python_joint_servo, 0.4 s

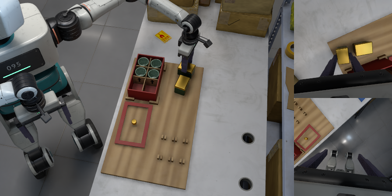R joints 118 11 -93 95 -62 90 -96, 373 17 261, 0 0 -100, 0 -100 0, 128. L joints 88 105 -94 85 -89 84 13, 265 667 76, 0 0 -100, 54 -84 0, 50. Torso joints 299. Base. Camera 1016 66 1272, -48 25 -84, 50 87 -3
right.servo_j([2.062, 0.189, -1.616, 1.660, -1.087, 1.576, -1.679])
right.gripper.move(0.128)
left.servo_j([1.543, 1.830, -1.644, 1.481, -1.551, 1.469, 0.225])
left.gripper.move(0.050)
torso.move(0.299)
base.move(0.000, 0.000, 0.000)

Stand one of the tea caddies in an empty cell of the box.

right.servo_j([2.062, 0.190, -1.617, 1.662, -1.088, 1.575, -1.678])
left.servo_j([1.640, 1.849, -1.507, 1.572, -1.587, 1.697, 0.039])
left.gripper.move(0.040)
